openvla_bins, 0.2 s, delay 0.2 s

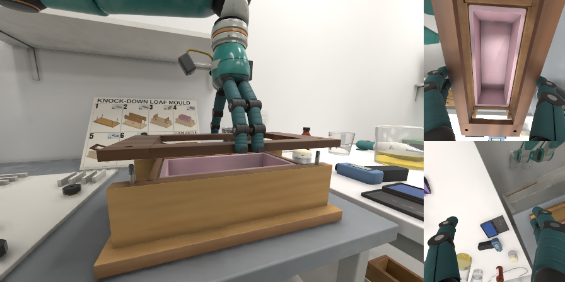R 392 -94 63, 1 99 15, -99 -1 12, 126, tips 0 -75 146, 12 74 147, -12 74 147. L 27 -6 257, -1 99 15, -26 -15 96, 126, tips 0 81 142, 12 -82 142, -12 -82 141. Base. Head 7 9. Camera 174, 0 -99 -15

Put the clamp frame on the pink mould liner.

128 128 128 128 128 128 255 128 128 128 128 128 128 128 128 128 129 132 129 128 128 128 254 128 128 128 128 128 128 128 128 128 128 128 128 128 128
